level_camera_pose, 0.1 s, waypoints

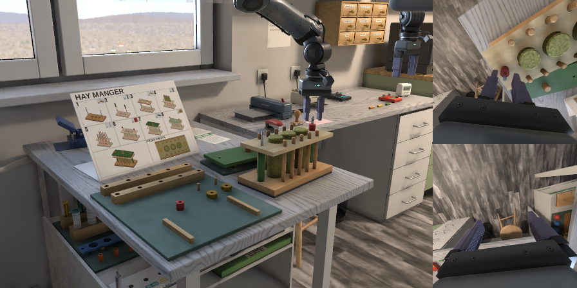R 728 211 1574, 0 100 0, -81 0 -58, 94. L 319 317 1301, 0 100 1, -100 0 -3, 32. Base. Camera 1253, 0 30 95, 100 0 0
R682553644500600500419500442094 L580579575500600501400500497032 B500500500

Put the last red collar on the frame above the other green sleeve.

L578573574500600500400500497032 B500499500
